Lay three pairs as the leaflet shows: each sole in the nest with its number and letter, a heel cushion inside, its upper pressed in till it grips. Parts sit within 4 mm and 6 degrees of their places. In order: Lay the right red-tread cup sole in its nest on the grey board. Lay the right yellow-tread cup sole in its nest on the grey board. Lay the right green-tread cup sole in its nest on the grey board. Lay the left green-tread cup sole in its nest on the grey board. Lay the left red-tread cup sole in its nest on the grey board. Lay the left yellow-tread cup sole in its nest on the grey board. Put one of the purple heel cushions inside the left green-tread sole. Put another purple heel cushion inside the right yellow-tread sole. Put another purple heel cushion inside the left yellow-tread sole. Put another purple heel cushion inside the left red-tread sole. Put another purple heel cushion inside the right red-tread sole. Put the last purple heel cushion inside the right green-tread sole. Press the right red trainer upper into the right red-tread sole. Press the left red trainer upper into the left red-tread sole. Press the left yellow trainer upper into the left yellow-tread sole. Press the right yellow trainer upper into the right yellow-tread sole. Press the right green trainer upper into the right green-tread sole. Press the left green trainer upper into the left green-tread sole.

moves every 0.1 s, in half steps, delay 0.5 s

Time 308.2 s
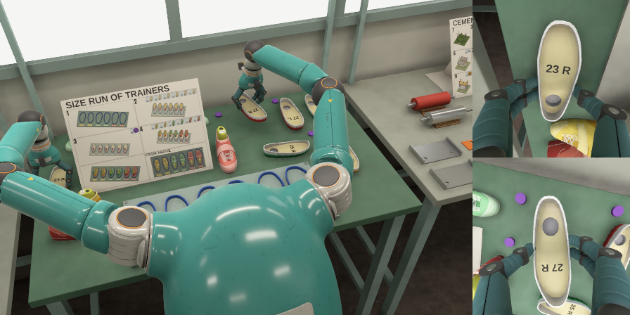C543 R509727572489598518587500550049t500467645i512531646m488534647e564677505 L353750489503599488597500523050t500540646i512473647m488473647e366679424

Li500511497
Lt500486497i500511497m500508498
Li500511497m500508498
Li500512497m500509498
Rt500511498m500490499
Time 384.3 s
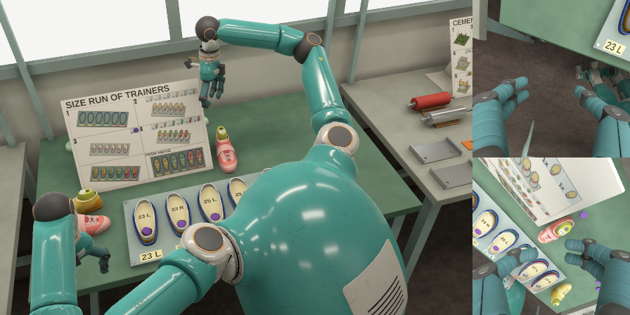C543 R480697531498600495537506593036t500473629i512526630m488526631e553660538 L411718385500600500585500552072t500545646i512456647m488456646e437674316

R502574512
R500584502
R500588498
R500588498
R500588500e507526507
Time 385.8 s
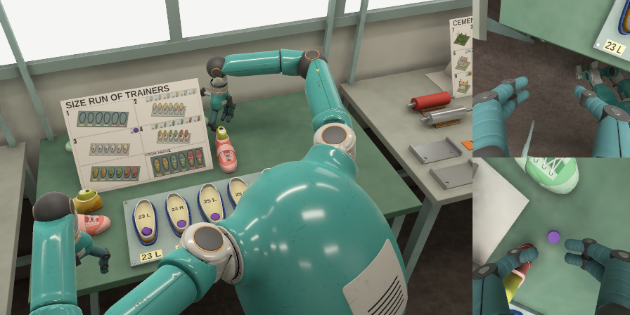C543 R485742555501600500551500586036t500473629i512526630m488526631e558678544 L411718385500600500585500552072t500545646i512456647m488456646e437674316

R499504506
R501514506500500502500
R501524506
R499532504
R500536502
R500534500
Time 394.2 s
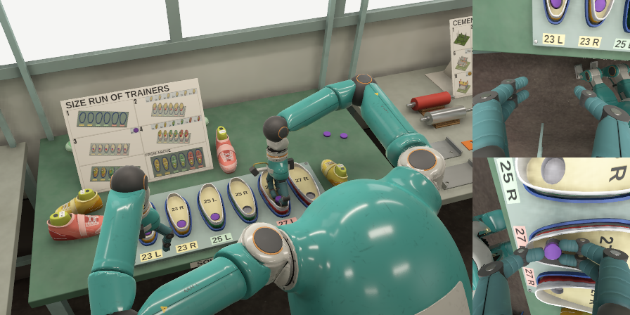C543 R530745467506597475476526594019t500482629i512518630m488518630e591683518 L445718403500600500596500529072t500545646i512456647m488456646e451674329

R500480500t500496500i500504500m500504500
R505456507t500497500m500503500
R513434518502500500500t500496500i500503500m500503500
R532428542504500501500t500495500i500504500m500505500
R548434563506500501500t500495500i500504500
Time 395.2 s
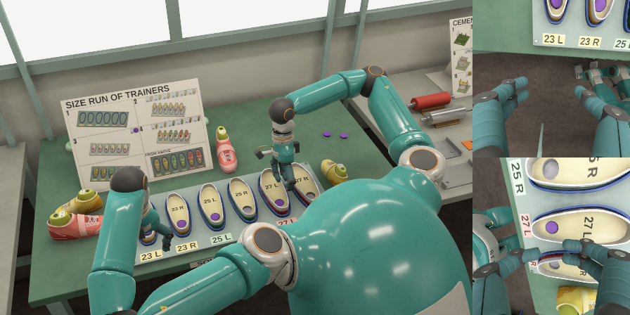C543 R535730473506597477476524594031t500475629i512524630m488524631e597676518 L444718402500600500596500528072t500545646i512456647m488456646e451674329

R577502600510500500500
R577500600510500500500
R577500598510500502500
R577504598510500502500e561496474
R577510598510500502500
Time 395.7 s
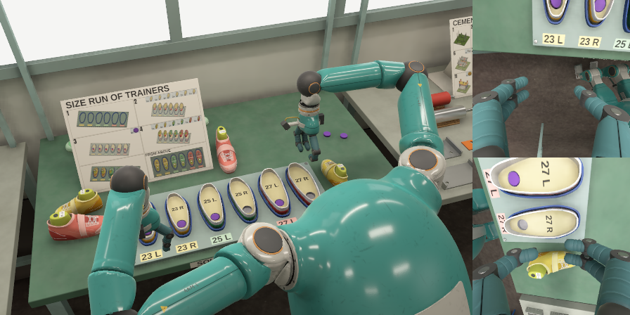C543 R555726499503599484475516595036t500473629i512526630m488526631e624673518 L445718403500600500596500529072t500545646i512456647m488456646e451674329

R575528598510500502500
R574550593508500501500
R563564582508500501500
R550566563508500501500
R530548539
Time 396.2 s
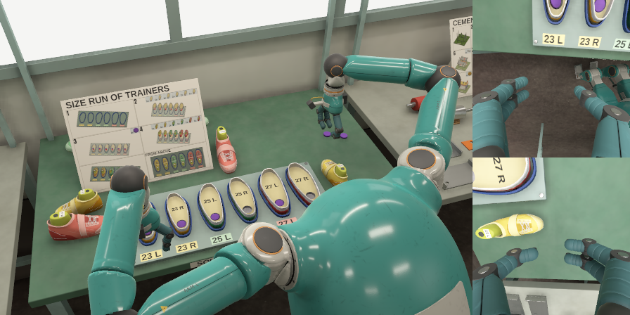C543 R576727527502600493475507597036t500473629i512526630m488526631e645674512 L445717403500600500596500529072t500545646i512456647m488456646e451674329

R515526519
hold
R500502502
hold
hold
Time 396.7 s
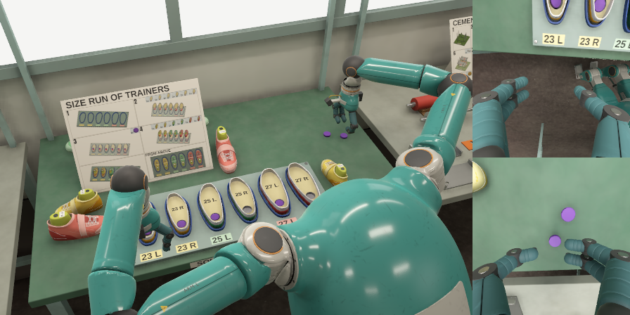C543 R593741549500600499475501597036t500473629i512526630m488526631e654678508 L445718403500600500596500529072t500545646i512456647m488456646e451674329

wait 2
R500502498
R501506496
R501514496
R498522498
R498530498
R500534500
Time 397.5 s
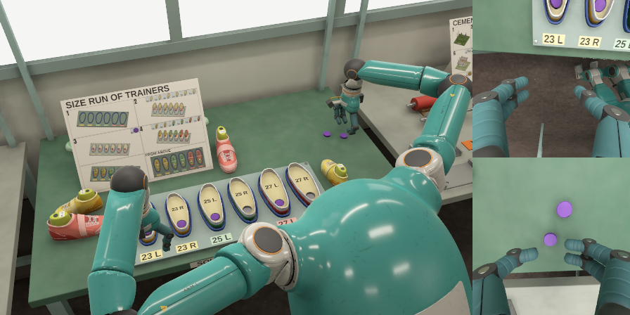C543 R594743550500600500475500597036t500473629i512526630m488526631e654679508 L445718403500600500596500529072t500545646i512456647m488456646e451674329

R500532500e498502502
R500526500t500506500i500496500m500496500
R498514500t500513500i500488500m500488500
R500508500i500488500m500488500
Rt500499500i500500499m500500499
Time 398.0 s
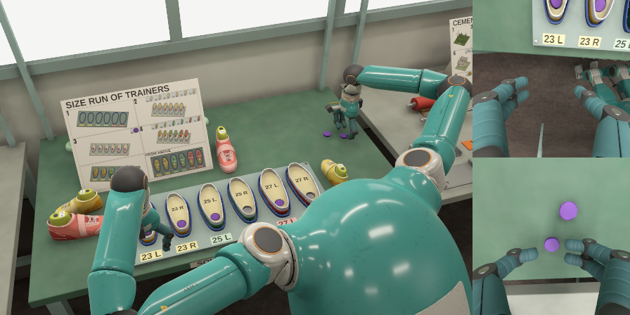C543 R594749550500600500475500597036t500473629i512526630m488526631e654680508 L445718403500600500596500528072t500545646i512456647m488456646e451674329

R500504498t500498499i500502499m500501499
hold
Rt500501499i500499500m500499500
R500498500
R500492500t500501500m500498500
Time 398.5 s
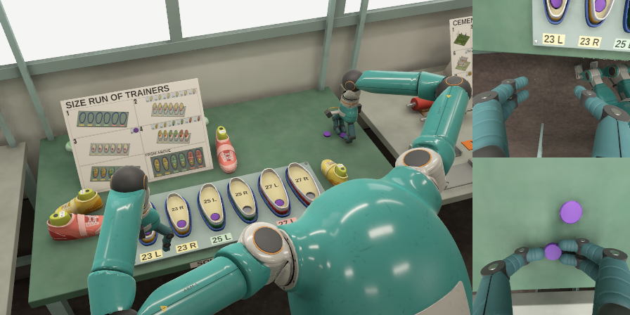C543 R594753550500600500475500597018t500483630i512517631m488518631e654681508 L445718403500600500596500529072t500545646i512456647m488456646e451674329

R500476498
R497458493t500501500
R486440475498500500500
R475426455496500499500
R461424429492500499500i500499500
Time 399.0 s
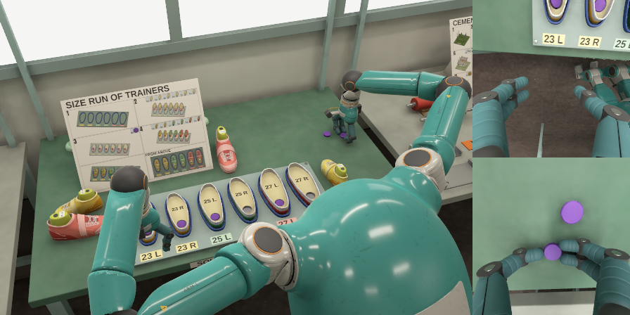C543 R594753550500600500475500597021t500481628i512519630m488519630e654681508 L445718403500600500596500529072t500545646i512456647m488456646e451674329

R449428406490500498500t500502500
R443442393488498496500
R440460389488500496500e465486516
R440478389488500496500m500498500e458486519
R440490389488500498500i500499500e452494522
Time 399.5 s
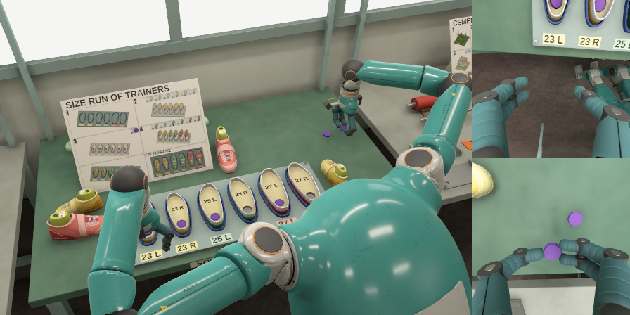C543 R590738542500600498475502597020t500481629i512519630m488518630e655677507 L445718403500600500596500529072t500545646i512456647m488456646e451674329

R440498389486500498500e443498525
R440504389486500498500e435498526
R439518390488500498500t500502499
R443534393488500498500
R453550407490500498500
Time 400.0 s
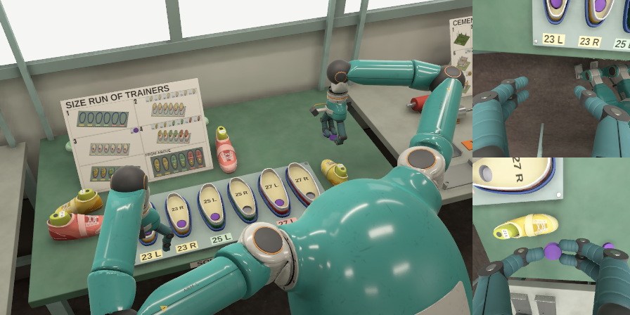C543 R574727512504599489475512596019t500482629i512518630m488518630e647673510 L445717403500600500596500529072t500545646i512456647m488456646e451674329

R462556427492500499500
R475544455
R488526478496500501500
R497512491
hold
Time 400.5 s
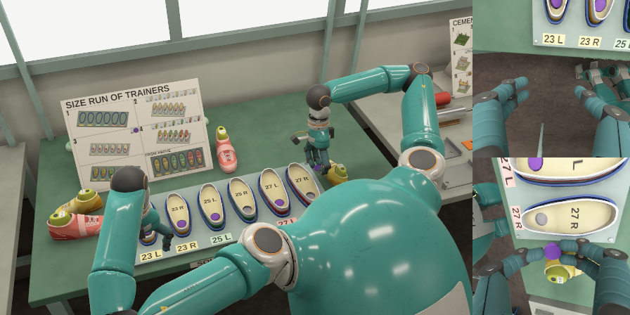C543 R558732482506597478475522594019t500482629i512518630m488518630e628674517 L445718403500600500596500529072t500545646i512456647m488456646e451674329

hold
hold
hold
hold
R500504502
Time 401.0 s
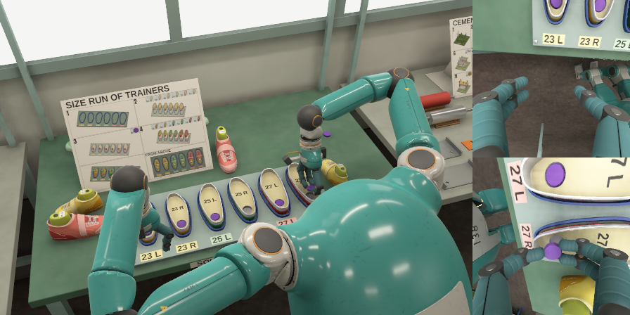C543 R554740473507597475475526593019t500482629i512518630m488518630e617680520 L445718403500600500596500528072t500545646i512456647m488456646e451674329

R500512502
R500518500
R500520498
R500520500
R500514500
R500508500t500501499
R500502500t500501500m500499500
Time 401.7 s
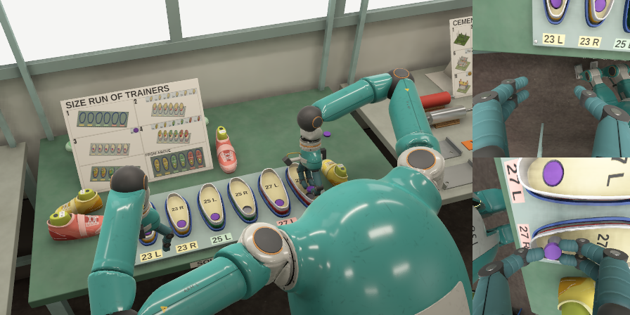C543 R553742474506597475475526593019t500482629i512518630m488518630e617680520 L445718403500600500596500529072t500545646i512456647m488456646e451674329

R500496500t500499500i500501500m500501500
R500490500t500498500i500503500m500502500
R502478502t500499500i500501500m500501500
R504452513502502500500t500499500i500502500m500501500
R508430528t500493500i500506500m500506500e524456490
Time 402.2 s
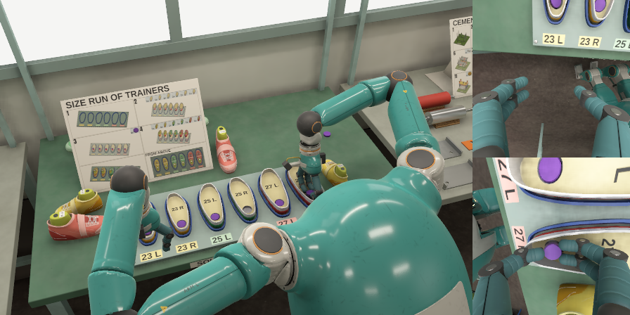C543 R554746474506597475475526593019t500482629i512518630m488518630e617683520 L445718403500600500596500529072t500545646i512456647m488456646e451674329

R517426556506500501500
R526436586508500501500t500494500
R535460607510500502500m500503500
R539484620512500502500
R540498624512500502500
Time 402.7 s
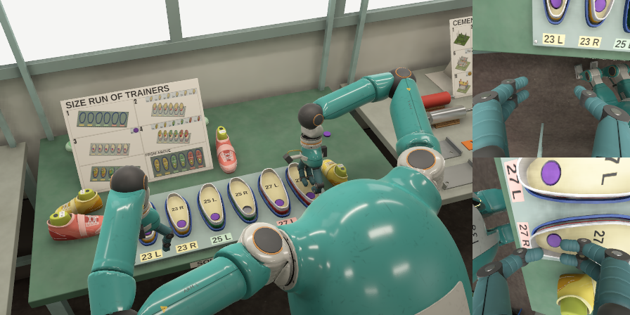C543 R554738475506597476475525594023t500480629i512520630m488520631e618680520 L445718403500600500596500529072t500545646i512456647m488456646e451674329

R540500626512500502500
R542502627512500502500
R540506626514500502500e526500490
R540524624514500502500
R539544620514500502500
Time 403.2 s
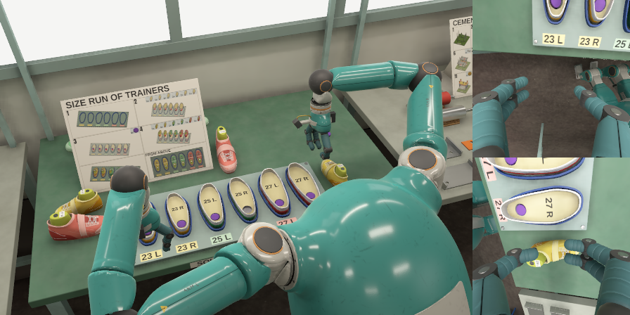C543 R563726502504599484475517595035t500473629i512526630m488526631e633673516 L445718403500600500596500528072t500545646i512456647m488456646e451674329

R533564605512500502500
R526570586510500502500
R515554555
R508530526504500501500
R501512508
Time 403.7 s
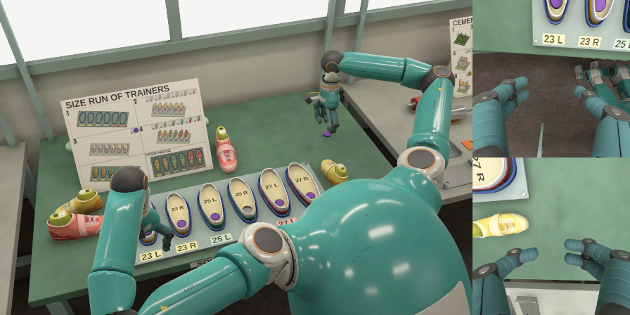C543 R574729537501600494475506597036t500473629i512526630m488526631e642675513 L445718402500600500596500529072t500545646i512456647m488456646e451674329

hold
hold
hold
R500500500
Li500501500
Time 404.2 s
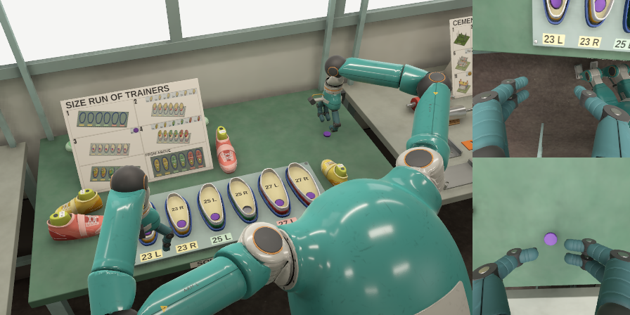C543 R579742553500600499475501597036t500473629i512526630m488526631e642681514 L445718403500600500596500529072t500545646i512456647m488456646e451674329

R500502498 L498500502500496500500
R500506498500498500500 L495500503500488500500
R501514496 L486500510500472500500
R501524496 L477500516500454500500
R500532498 L468500521500434500500
R500536500 L463500526500422500500
R500534500e500506500 L461500528502418498500e481496529
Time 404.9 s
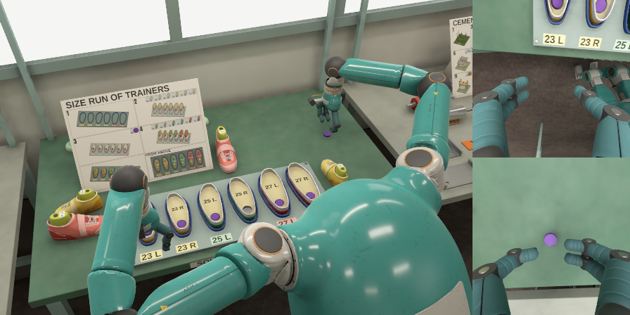C543 R579743553500600500475500597036t500473629i512526630m488526631e642681514 L444718403500600500595500531072t500545646i512456647m488456646e451674330

R500528500t500506500i500496500m500496500e500502500 L461498528502416500500
R498516500t500513500i500488500m500488500 L459498528500414500500
R500508500m500488500 L459500528500414500500
Rt500499500i500501500m500499500 L459500530500414500500
R502506498500500500500t500498499i500502499m500501499 L461500530500414500500
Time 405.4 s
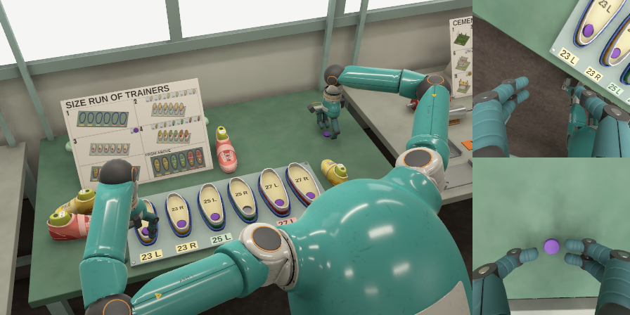C543 R579750553500600500474500597036t500473629i512526630m488526631e642684514 L436718408500600500564500576072t500545646i512457647m488456646e448671334

L461500530502416500500
R502504498t500501500i500499500m500499500 L459500528502416500500
R502500498t500501500 L459500528500414500500
R500492498 L461500528500414500500
R498476498m500498500 L461498530500414500500
